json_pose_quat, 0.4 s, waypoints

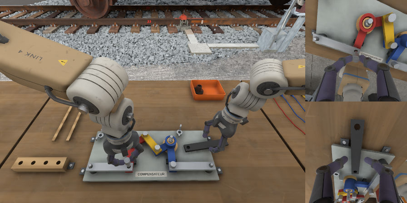R 387 -217 35, -4 21 -98, -99 -16 0, 42, tips 0 -29 146, 0 29 147. L 293 80 87, 0 0 -100, 38 -93 0, 13, tips 0 14 145, 0 -15 146. Base. Head 0 45. Camera 102 -1 541, 71 0 -71, 0 -100 0
{"right": {"position": [0.387, -0.217, 0.035], "rotation": [0.067, -0.757, 0.644, 0.081], "gripper": 0.042, "thumb": [0.000, -0.029, 0.146], "index": [0.000, 0.029, 0.147]}, "left": {"position": [0.293, 0.080, 0.087], "rotation": [0.001, -0.981, -0.193, -0.001], "gripper": 0.013, "thumb": [0.000, 0.014, 0.145], "index": [0.000, -0.015, 0.146]}, "base": [0.000, 0.000, 0.000], "head": [0.002, 0.784]}

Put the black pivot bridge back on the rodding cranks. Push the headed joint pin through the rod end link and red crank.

{"right": {"position": [0.387, -0.217, 0.015], "rotation": [0.068, -0.756, 0.647, 0.080], "gripper": 0.041, "index": [0.000, 0.028, 0.147]}, "left": {"rotation": [0.000, -0.980, -0.198, 0.001], "gripper": 0.000, "thumb": [0.000, -0.007, 0.134], "index": [0.000, 0.016, 0.129]}}
